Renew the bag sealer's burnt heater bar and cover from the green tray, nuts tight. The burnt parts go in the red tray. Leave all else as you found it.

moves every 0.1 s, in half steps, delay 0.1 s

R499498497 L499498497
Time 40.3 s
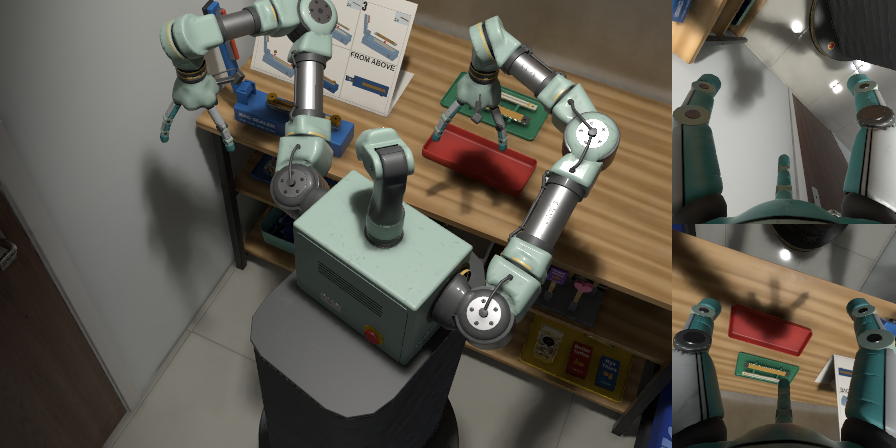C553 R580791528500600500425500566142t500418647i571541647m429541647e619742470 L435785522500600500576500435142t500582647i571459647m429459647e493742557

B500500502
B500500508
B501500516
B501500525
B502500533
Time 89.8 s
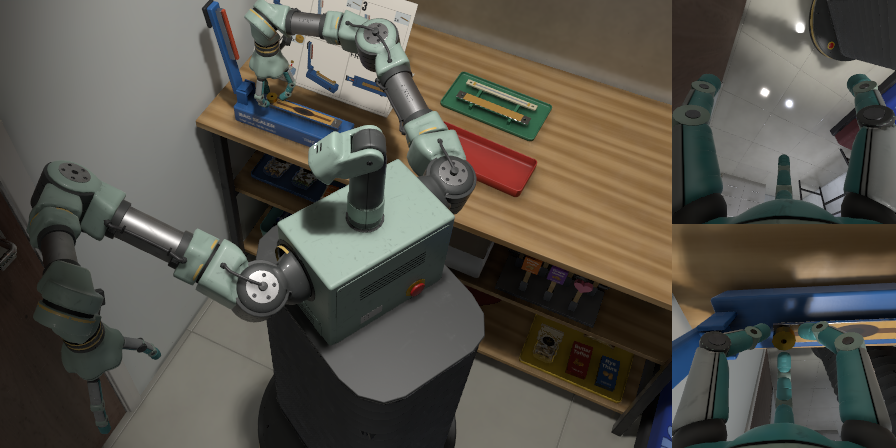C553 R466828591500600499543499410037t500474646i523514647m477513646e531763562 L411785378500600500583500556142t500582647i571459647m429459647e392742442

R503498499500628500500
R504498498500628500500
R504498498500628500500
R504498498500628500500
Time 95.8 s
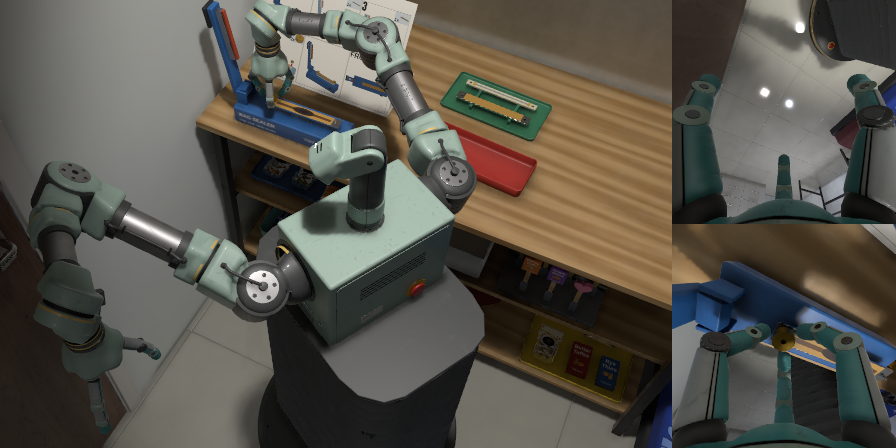C553 R467828591500600500581500442037t500473646i523513646m477513647e531762562 L411785378500600500583500556142t500582647i571459647m429459647e392742442

R504496498500628500500
R504498498500628500500
R504498498500628500500e496518502
R503498499500630500500
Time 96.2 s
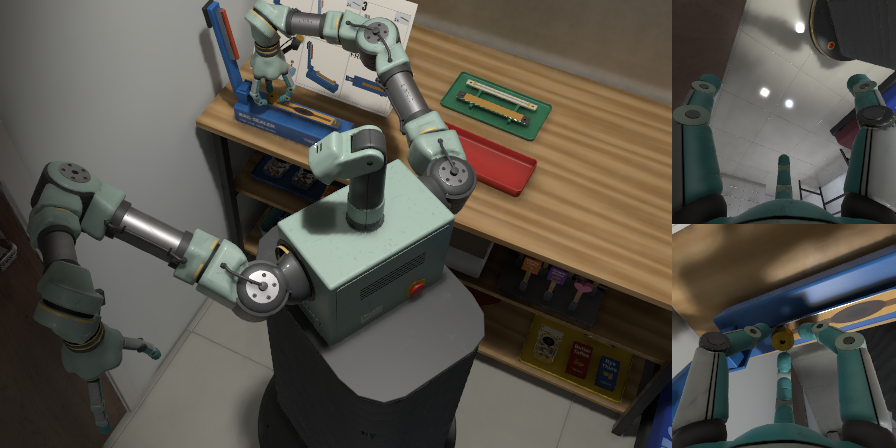C553 R466828591500600500515500401038t500473646i524514646m477514647e531763562 L411785378500600500583500556142t500582647i571459647m429459647e392742442

R503498499500630500500
R503498499500628500500
R503498499500628500500
R503498499500628500500
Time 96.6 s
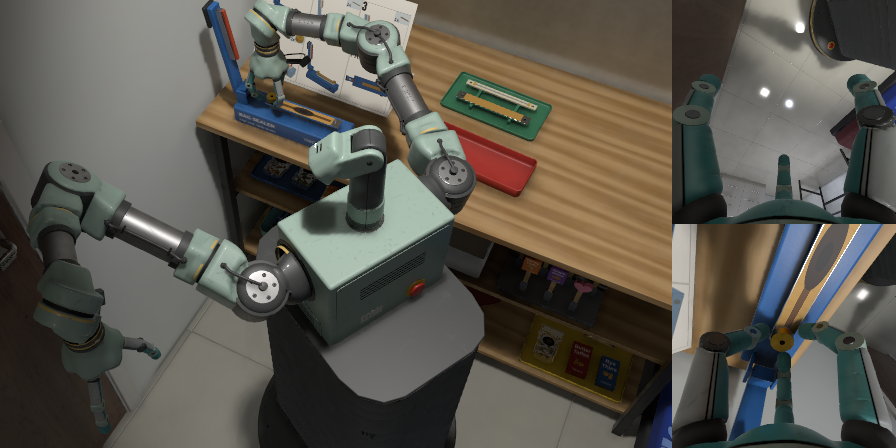C553 R466828591500600500440500420038t500473646i524514646m477514647e531765562 L411785378500600500583500556142t500582647i571459647m429459647e392743442

R506498499500628500500
R503498499500628500500
R504498498500628500500
R503498499500630500500
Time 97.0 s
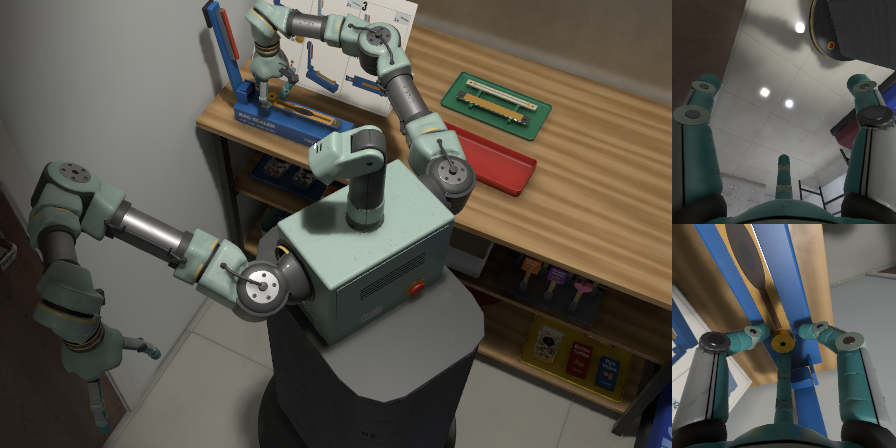C553 R466828591500600500401500486038t500473646i524514646m477514647e531767563 L411785378500600500583500556142t500582647i571459647m429459647e392742442

R504498498500628500500
R503498499500622500500
R504498498500584500500
R503496499500542500500
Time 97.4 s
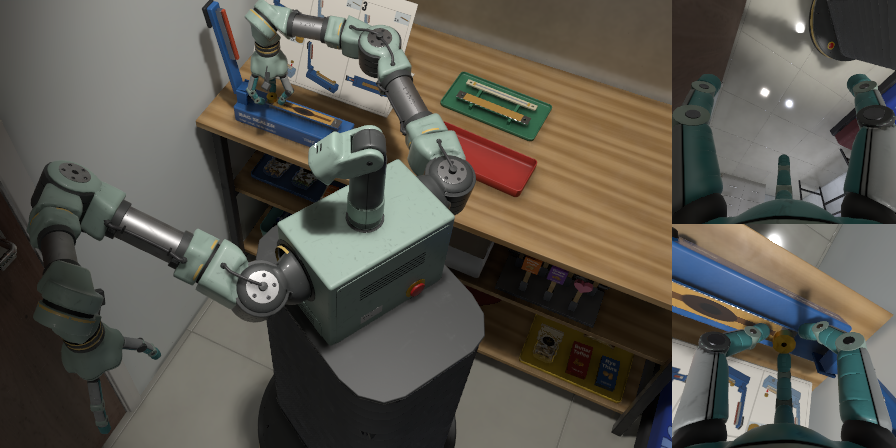C553 R466828591500600499419501559038t500473646i524514646m477514647e532769563 L411785378500600500583500556142t500582647i571459647m429459647e392742442

hold
hold
hold
R503498499502498501500t500504500i497498500m504498500
R503500499502496501500m504497500
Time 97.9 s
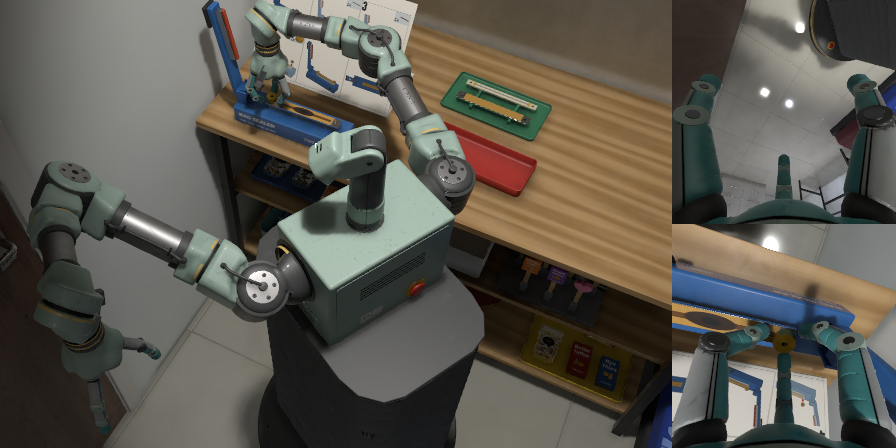C553 R466828591500600499426501567038t500473646i524514646m477514647e531769563 L411785378500600500583500556142t500582647i571459647m429459647e392743442

Rt500504500i496498500m504497500
Rt500504500i496498500m504497500
Rt500504500i496498500m505498500
R503498499500492500500t500504500i496498500m505497500
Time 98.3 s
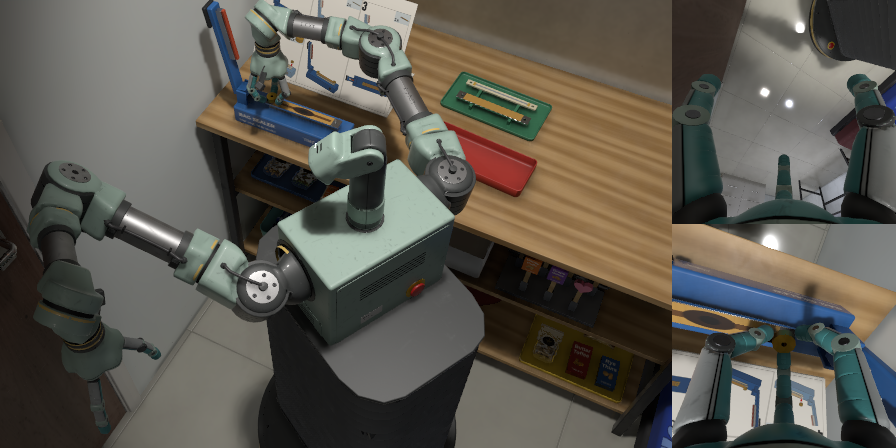C553 R466828591500600500425500566027t500478646i519511646m481510647e532769563 L411785378500600500583500556142t500582647i571459647m429459647e392743442

R503498499500456500500t500504500i496498500m500500499
R503498499500414500500t500499500i500499500m502499499
R503498499500384500500t500506497i493496496m510495495
R503496499500374500500t500511495i488492493m517491492
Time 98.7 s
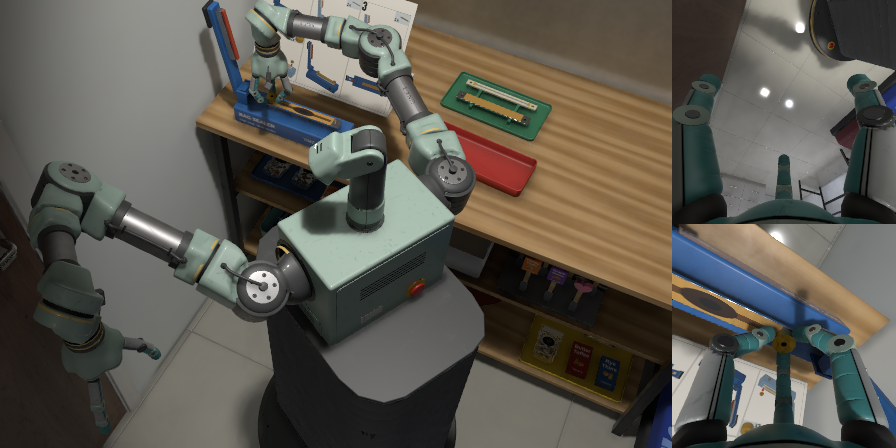C553 R466828591500600500408500538025t500480647i517510647m482510647e532769563 L411785378500600500583500556142t500582647i571459647m429459647e392743442

R502496497500372500500t500513494i485491491m519491490
R502496497499370502500t500514494i484490491m521491490
R502496497499370502500t500515492i482489489m522491488
R502496497500372500500t500515493
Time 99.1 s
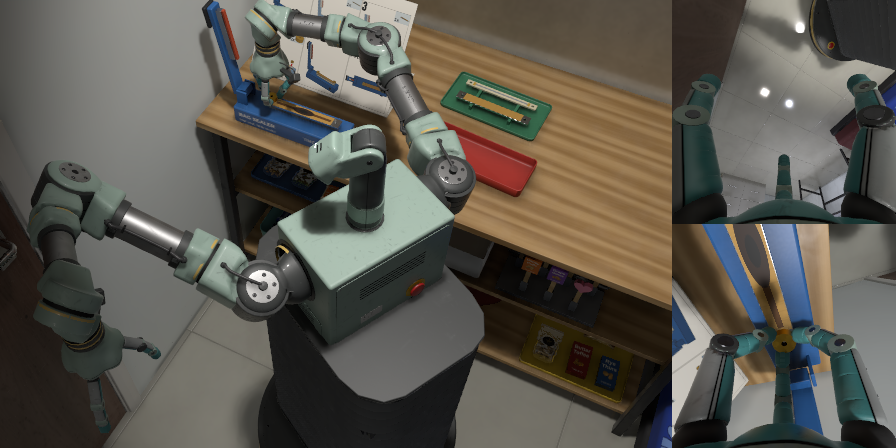C553 R466828592500600500408500462021t500482646i516510646m483507646e531767563 L411785378500600500583500556142t500582647i571459647m429459647e392743442

R503496495500372500500
R503496495500372500500m522492488
R502496497500372500500
R502496497500372500500
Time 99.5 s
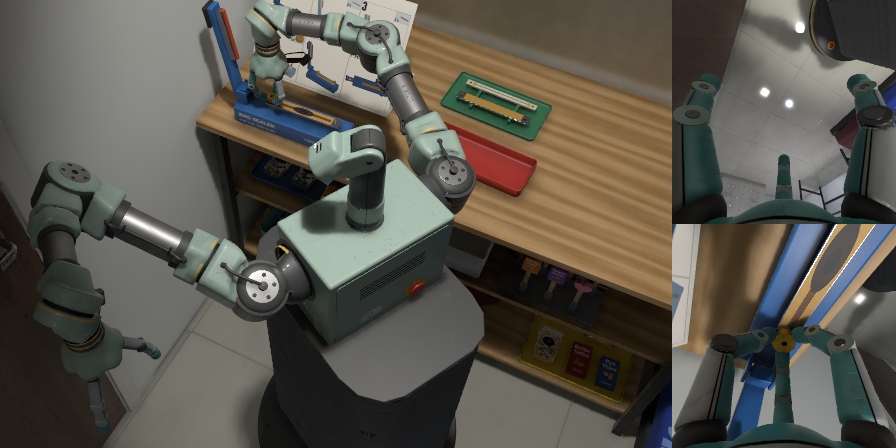C553 R466828592500600500462500407021t500482646i516509645m484507646e531765562 L411785378500600500583500556142t500582647i571459647m429459647e392742442

R505494496500372500500
R505494496500372500500
R504496498500372500500
R504496498500372500500
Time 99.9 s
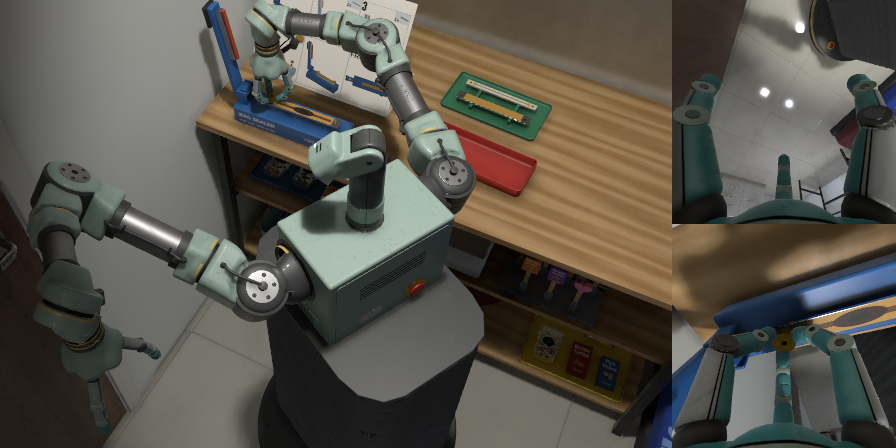C553 R466828591500600500539500408020t500482646i516509646m484508646e531764562 L411785378500600500583500556142t500582647i571459647m429459647e392742442

R504496498500370500500
R504496498500370500500
R504496498500372500500
R504494498500380500500m522493489
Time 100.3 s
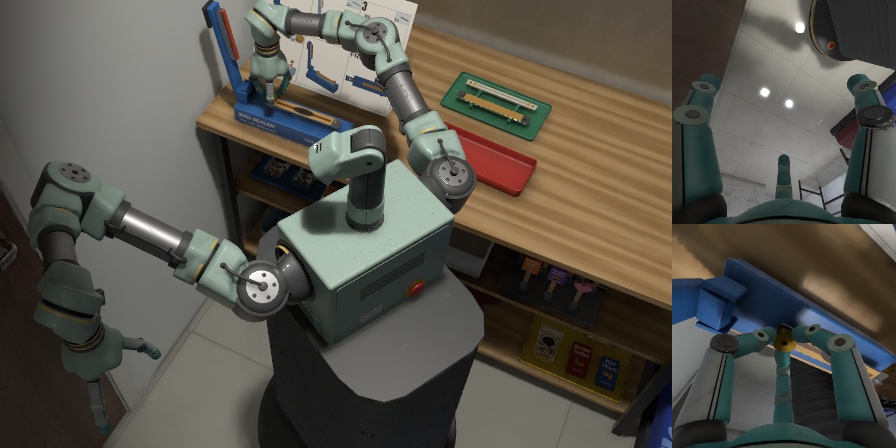C553 R466828591500600500593500464020t500482646i516509646m484508646e531762562 L411785378500600500583500556142t500582647i571459647m429459647e392742442

R504494498500416500500
R504496498500456500500
Rt500512494i484490491m518494491
Rt500510496i486492493m515495493
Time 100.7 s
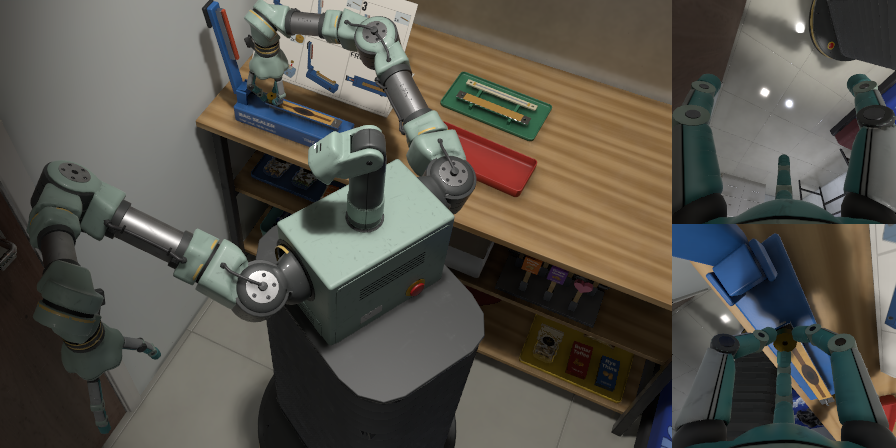C553 R466828591500600500599500510020t500482646i517509646m485509646e530762561 L411785378500600500583500556142t500582647i571459647m429459647e392742442

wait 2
Rt500510495
R504496500
R506496499
hold
Rt500512494i483492491m517493491
Rt500514493i481491490m518492490
Rt500515493i479490489m520491489
hold
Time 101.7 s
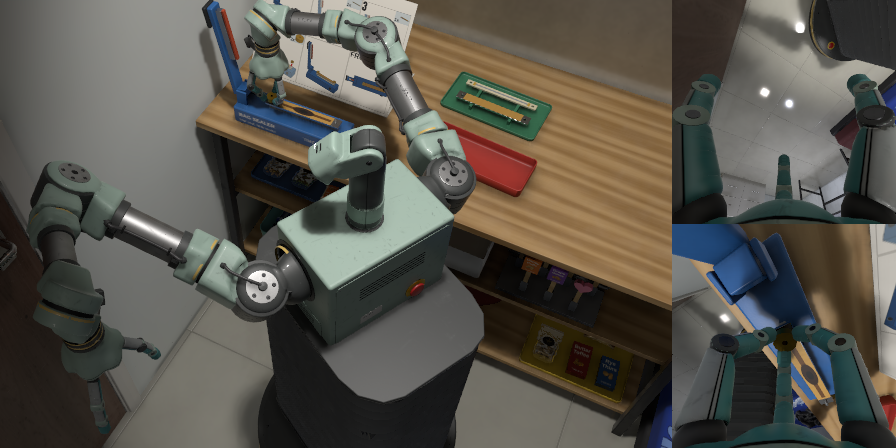C553 R466828591500600500599500511021t500482646i517509646m485509646e531762562 L411785378500600500583500556142t500582647i571459647m429459647e392742442

R506494499500502500500t500508497i489495495m510496495
R506494499500504500500t500499500i500500501m500501500
Rt500499500i501501500m499501500
Rt500498500i502502500m498502500
R504498500500524500500t500497499i503502499m497502499
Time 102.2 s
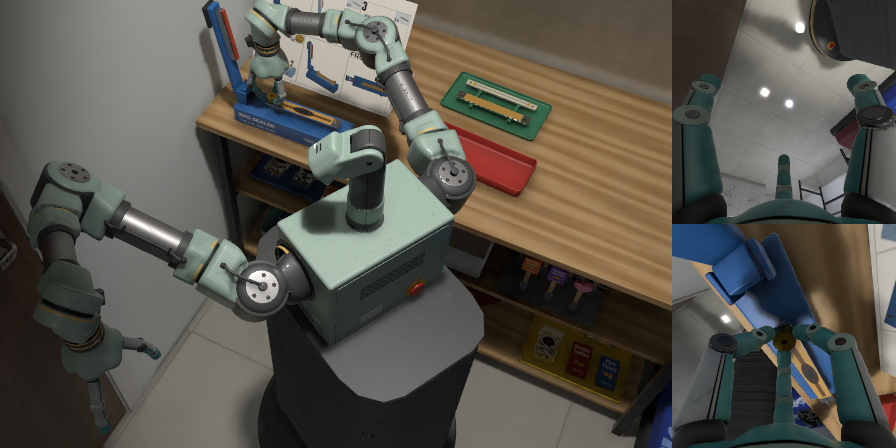C553 R467828591500600500600500509025t500479647i519510647m483510647e531761562 L411785378500600500583500556142t500582647i571459647m429459647e392742442

R503498499500566500500t500495500i505503500m494504500
R503500499500606500500t500494500i503502500m494503500
R503498499500624500500t500496500i502502500
R503498499500628500500t500499500
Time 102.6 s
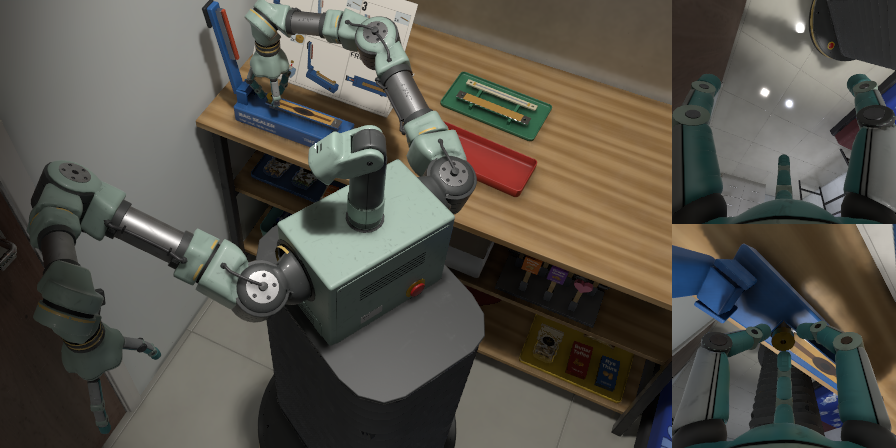C553 R467828591501600500594499467036t500473647i523512646m478513646e531762562 L411785378500600500583500556142t500582647i571459647m429459647e392742442

R503496499500628500500
R504498498500628500500
R504498498500628500500
R504498498500628500500
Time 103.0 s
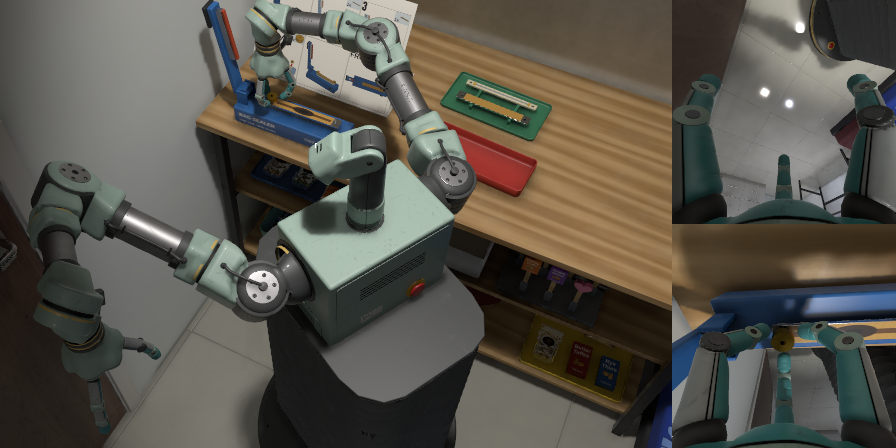C553 R467828591500600500543499410037t500473646i523513646m477514646e531763562 L411785378500600500583500556142t500582647i571459647m429459647e392743442

R503498499500628500500
R503498499500628500500
R503498499500628500500
R504498498500630500500
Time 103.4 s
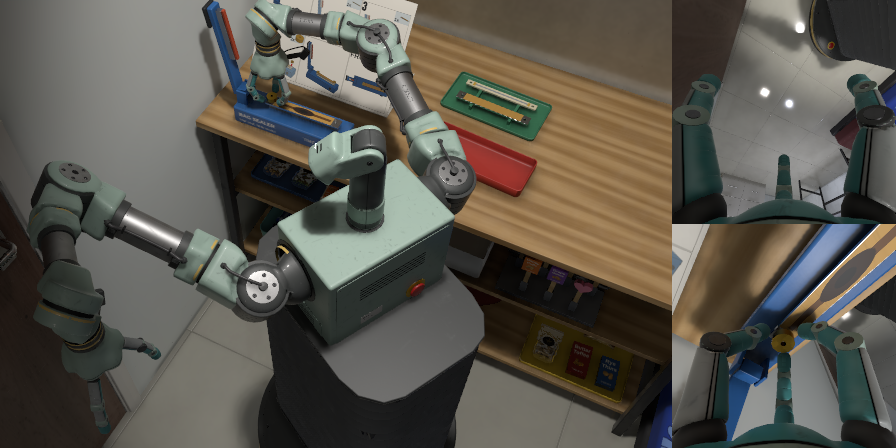C553 R467828591500600499457499410037t500473646i523513646m477514646e531764562 L411785378500600500583500556142t500582647i571459647m429459647e392743442

R504498498500630500500
R504498498500628500500
R503496499500628500500e496520502
R503498499500628500500
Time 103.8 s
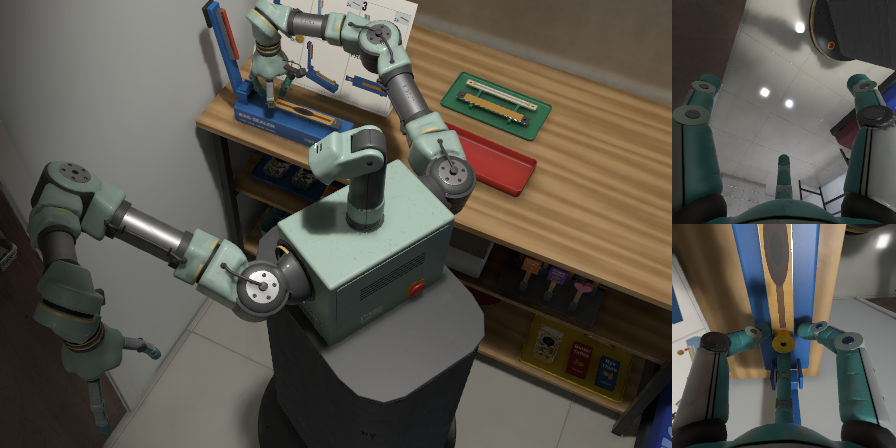C553 R467828591500600500409499458037t500473646i523513646m477514646e532765563 L411785378500600500583500556142t500582647i571459647m429459647e392743442

R503498499500628500500
R504498498500628500500
R502498497500628500500
R502498497500606500500
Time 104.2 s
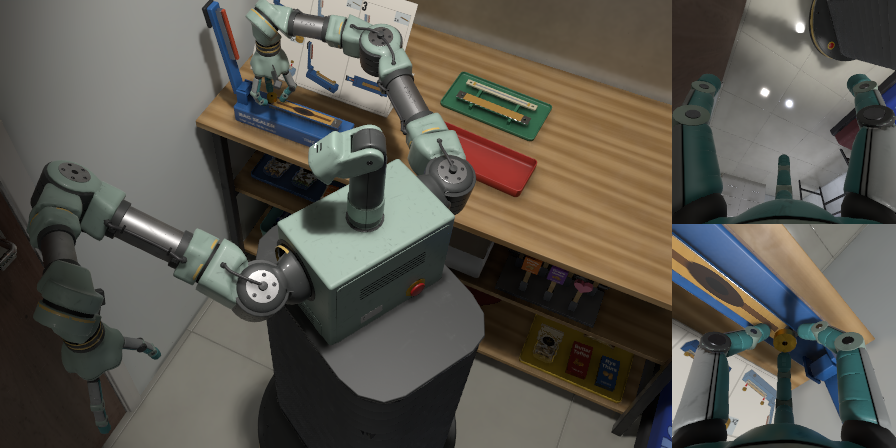C553 R467828591500600500406500535037t500473646i523513646m477514646e532768563 L411785378500600500583500556142t500582647i571459647m429459647e392742442

R503498499500562500500
R503496499500524500500
hold
hold
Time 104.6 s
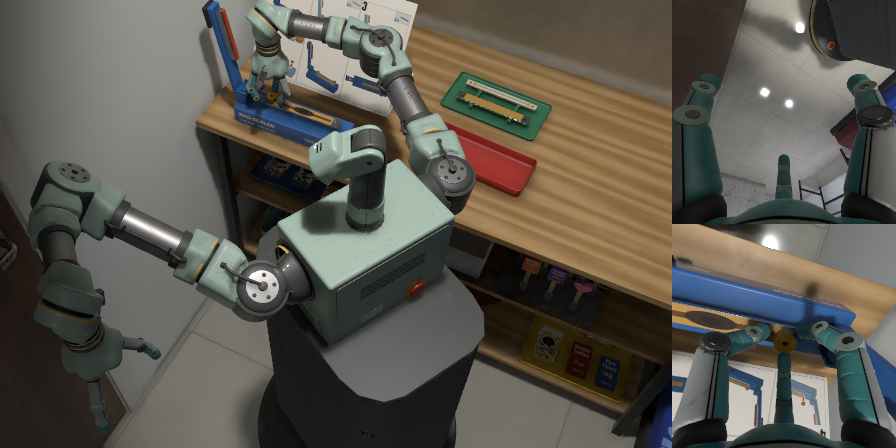C553 R467828591500600500426500567037t500473646i523513646m477514646e532769564 L411785378500600500583500556142t500582647i571459647m429459647e392742442

R503498499
R503498499500498500500t500505500i496498500m504497500
R501500498500496500500
R501500498t500505500m504498500
Rt500505500i496498500m504498500
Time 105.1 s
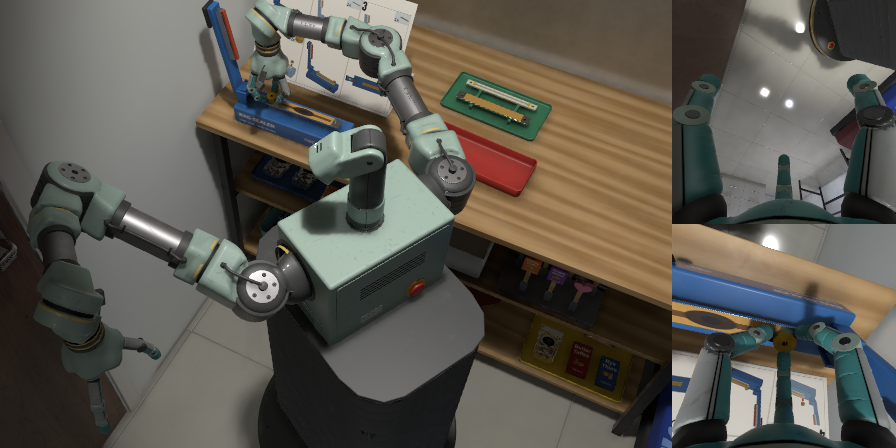C553 R466828591500600500425500566030t500478646i520512646m480511647e532769563 L411785378500600500583500556142t500582647i571459647m429459647e392742442

Rt500505500i496498500m504498500
Rt500502500m504498500
R503498499502476501500t500499500i496498500m500500499
R503498499502434501500t500504499i497498499m505497498
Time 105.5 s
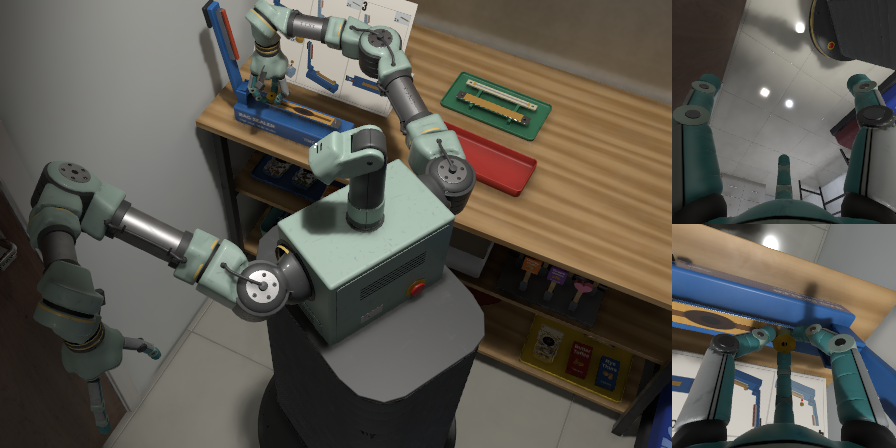C553 R466828591500600500423500564025t500480647i517510647m482510647e532769563 L411785378500600500583500556142t500582647i571459647m429459647e392742442

R503498499500394500500t500511496i490494495m512493494
R503496499500376500500t500516493i484490490m520490490
R501496498500372500500t500513494i486490492m517492492
R501496498500372500500t500514493i484489490m518492491
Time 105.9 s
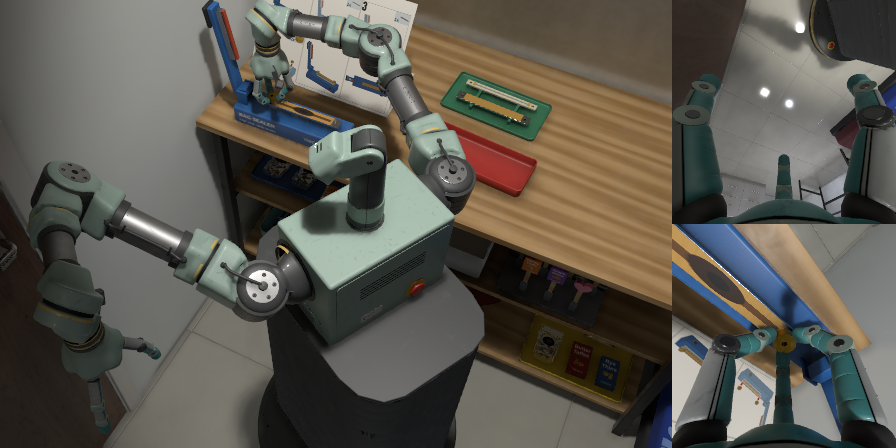C553 R467828591500600500401500510021t500482647i516510646m483508646e532768563 L411785378500600500583500556142t500582647i571459647m429459647e392742442

R502496497500372500500t500515492i482488489m520492489
R502496497500372500500t500516492m521491489
R502496497499370502500
R502494497500370500500i482487488m521492489
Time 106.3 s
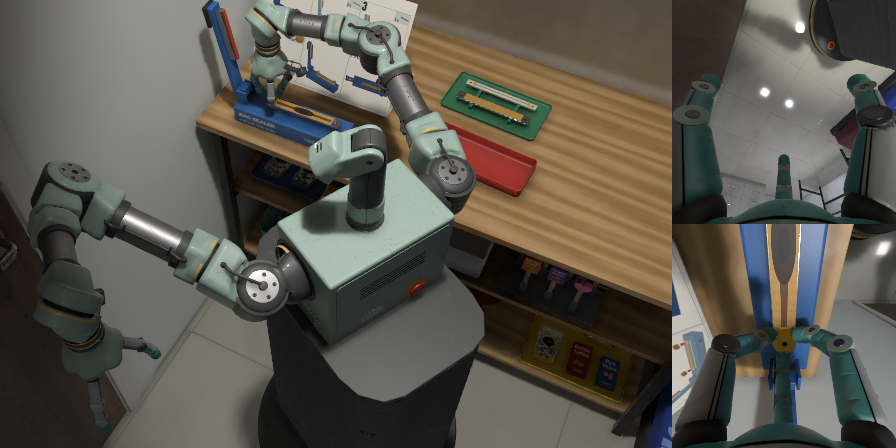C553 R466828592500600500423500437021t500482646i516510646m483508646e531766563 L411785378500600500583500556142t500582647i571459647m429459647e392742442

R502496497500372500500
R502496497500372500500
R504494498499372502500
R504494498500370500500
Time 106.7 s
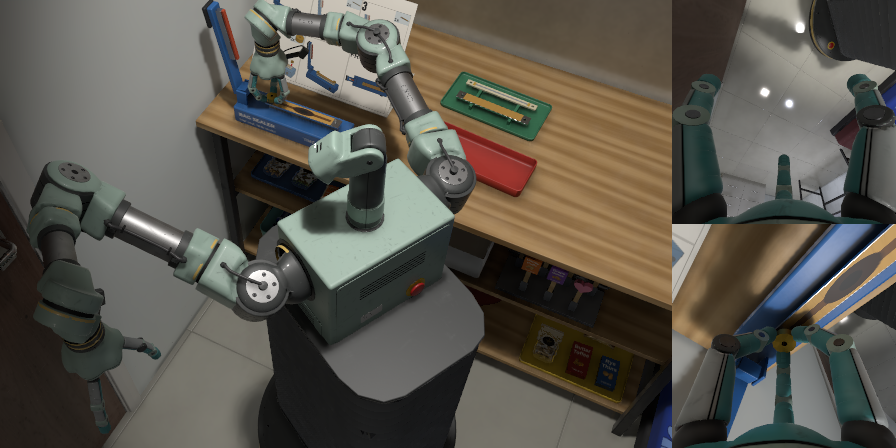C553 R466828592500600500491500400021t500482646i516509646m484508646e531764562 L411785378500600500583500556142t500582647i571459647m429459647e392742442

R504494498500372500500
R504496498500372500500
R504496498500372500500
R504494498500372500500
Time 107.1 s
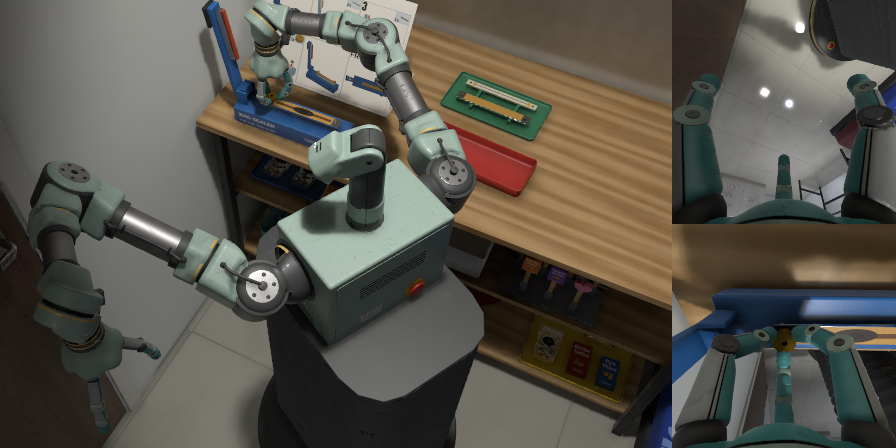C553 R466828591500600500565500424021t500482646i516509646m484509646e531763562 L411785378500600500583500556142t500582647i571459647m429459647e392742442

R504494498500372500500
R504494498500372500500
R504494498499394502500
R504496498499436502500
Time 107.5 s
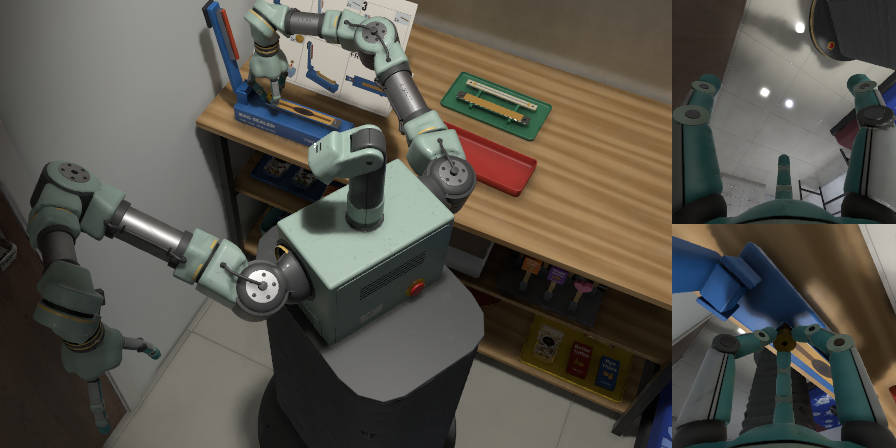C553 R466828591501600500600499492021t500482646i517509646m484509646e530762562 L411785378500600500583500556142t500582647i571459647m429459647e392742442

Rt500514493i483489490m516493492
Rt500511495i486491492m513495494
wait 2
R503496499500502500500t500506497i492495496m507497497
R504496500500504500500t500500499i499500500m500499500
